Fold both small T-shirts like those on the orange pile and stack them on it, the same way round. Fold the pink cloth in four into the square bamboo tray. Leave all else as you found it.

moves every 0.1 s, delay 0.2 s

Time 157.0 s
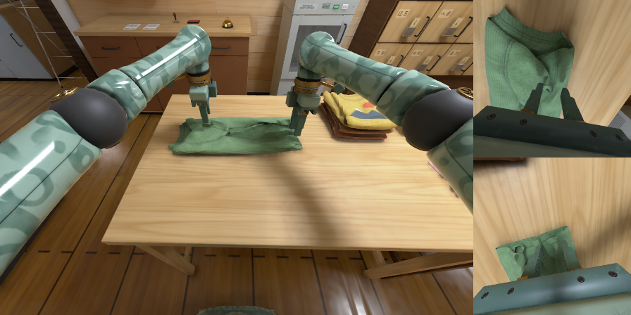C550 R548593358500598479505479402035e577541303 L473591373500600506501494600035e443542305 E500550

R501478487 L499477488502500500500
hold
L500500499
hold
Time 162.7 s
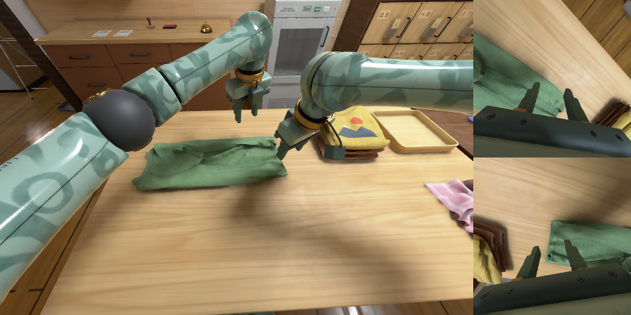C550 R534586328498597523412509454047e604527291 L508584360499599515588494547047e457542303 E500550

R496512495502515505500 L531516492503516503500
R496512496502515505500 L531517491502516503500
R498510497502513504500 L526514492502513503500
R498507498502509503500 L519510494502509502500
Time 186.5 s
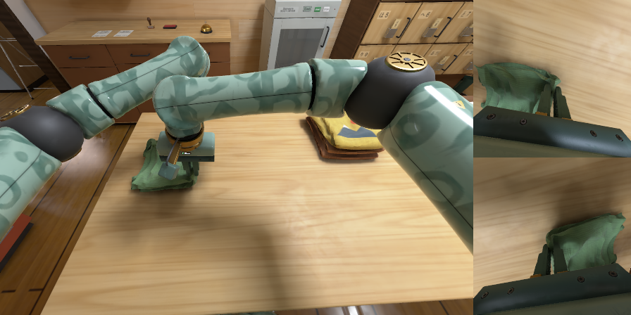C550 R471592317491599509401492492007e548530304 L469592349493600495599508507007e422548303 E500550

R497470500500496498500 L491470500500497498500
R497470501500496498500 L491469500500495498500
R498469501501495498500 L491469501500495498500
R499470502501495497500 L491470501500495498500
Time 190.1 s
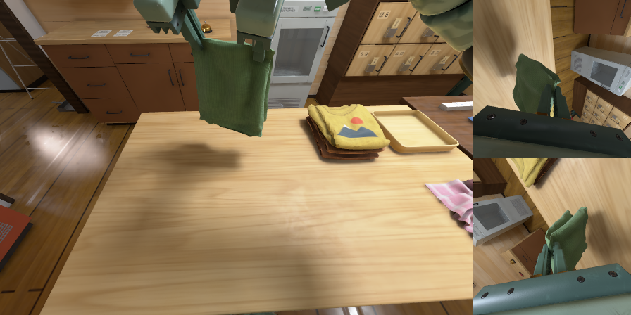C550 R511531343507583556474556421007e573513300 L480532353521583552526444579007e409513295 E500550

R510498510507489498500 L508498498506490499500
R510498510507489498500 L508497497506489498500
R509497509507489498500e509529502 L508498497506489498500
R509497509507490499500e506530502 L508497496507489499500
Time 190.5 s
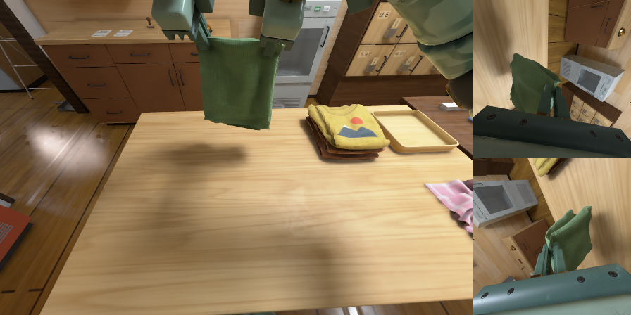C550 R516531347500577564488563424007e578522301 L484531352514577562513437576007e411510294 E500550

R508498508506492499500 L507498497506491499500
R506499506505494499500 L505499498504494499500
L502499498502497499500
hold
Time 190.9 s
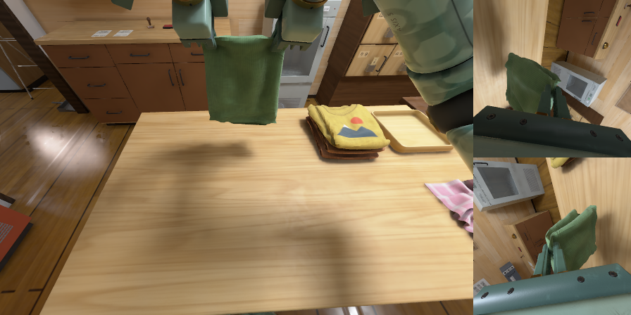C550 R519530351492571569499570428007e581533302 L487530351506571570501430571007e415506294 E500550

hold
hold
hold
hold
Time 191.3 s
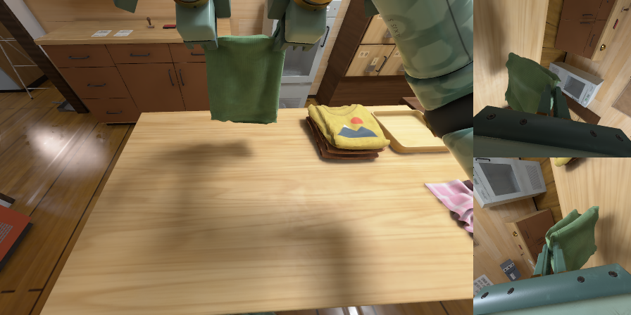C550 R520530351491570571500571429007e582535302 L487530351505570571500429570007e416505294 E500550

hold
hold
hold
hold
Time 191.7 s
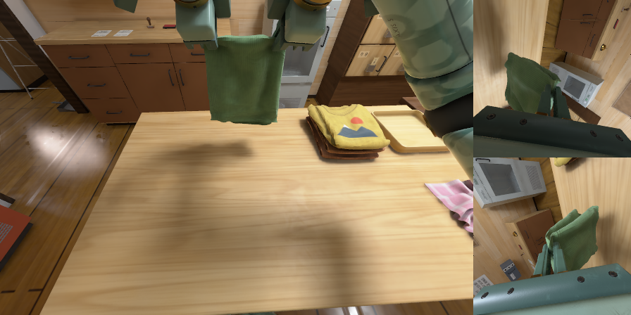C550 R520530351491570570500571429007e582535302 L487530351505570571500429571007e416506294 E500550

hold
hold
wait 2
B500498500
B500492501
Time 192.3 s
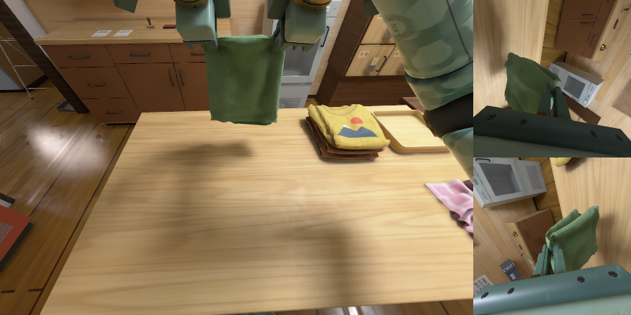C550 R520530351491570570500571429007e582535302 L487530351505570571500429571007e416506294 E500550

B500482501
B500472502
B500463502
B500456503
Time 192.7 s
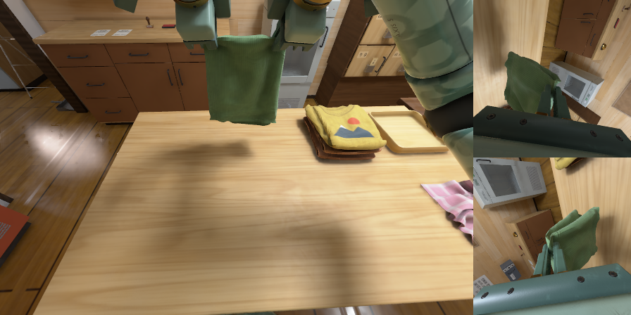C550 R520530351491570570500571429007e581535302 L487530351505570571500429571007e415506294 E500550

R501499499500499500500 B500449504
B500443504
B500437504
B500434504
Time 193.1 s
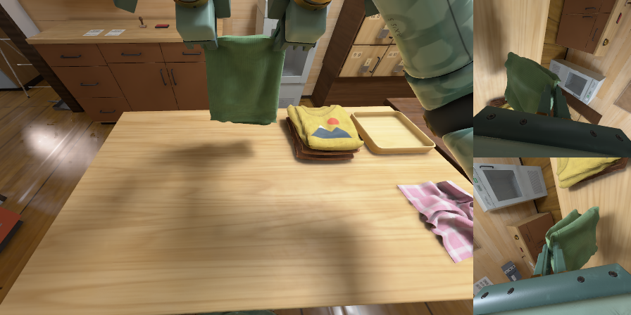C550 R520530351491570570501571429007e579535302 L487530351505570571500429571007e413506294 E500550

B500432505
B500432505
B500433505
B500435504
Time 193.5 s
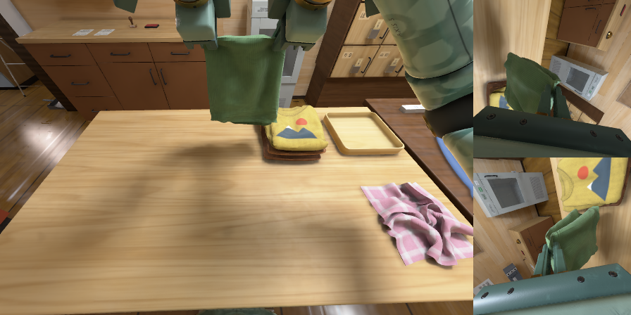C550 R520530351491570570501571429007e578535302 L487530351505570571500429571007e412506294 E500550

B500439504
B500444504
B500451503
B500458503
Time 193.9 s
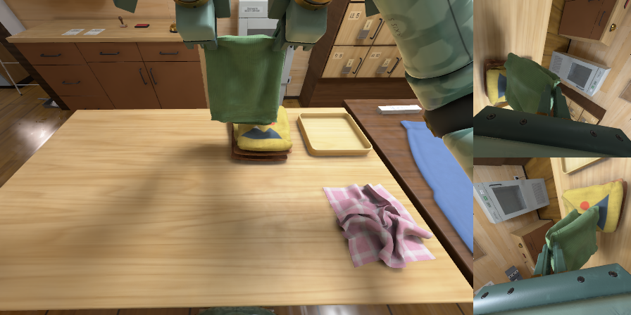C550 R520530351490570570501571429007e579535302 L487530351505570571500429571007e412506294 E500550

B500466502
B500475502
B500484501
hold
